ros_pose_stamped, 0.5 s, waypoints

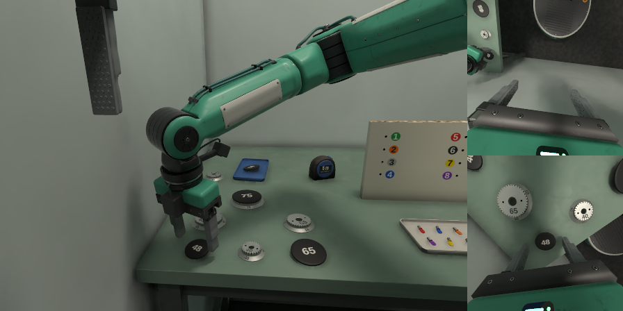R 512 -396 35, -6 -14 -99, -91 42 0, 70. L 494 -84 323, 0 0 -100, 0 100 0, 110. Camera 361 68 352, 16 -94 -31, -99 -16 -2
right_pose: {position: {x: 0.5122, y: -0.3961, z: 0.0351}, orientation: {x: 0.535, y: -0.841, z: 0.044, w: 0.066}}
right_gripper: {position: 0.0701}
left_pose: {position: {x: 0.4940, y: -0.0841, z: 0.3231}, orientation: {x: 0.001, y: -1.000, z: -0.001, w: 0.001}}
left_gripper: {position: 0.1100}

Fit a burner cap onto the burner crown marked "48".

right_pose: {position: {x: 0.5118, y: -0.3961, z: 0.0140}, orientation: {x: 0.535, y: -0.841, z: 0.044, w: 0.065}}
left_pose: {position: {x: 0.4939, y: -0.0844, z: 0.3231}, orientation: {x: 0.001, y: -1.000, z: -0.001, w: 0.001}}
